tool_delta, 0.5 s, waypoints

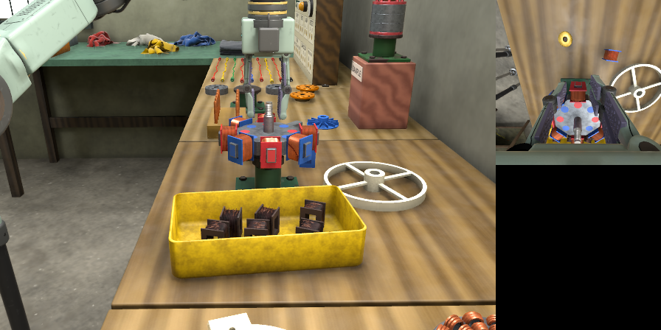R 31 196 738, 0 100 0, 100 0 2, 41. Base. Camera 328, 0 38 92, 100 1 0

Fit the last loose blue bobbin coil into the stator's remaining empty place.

R525534503500500506505 B500500500
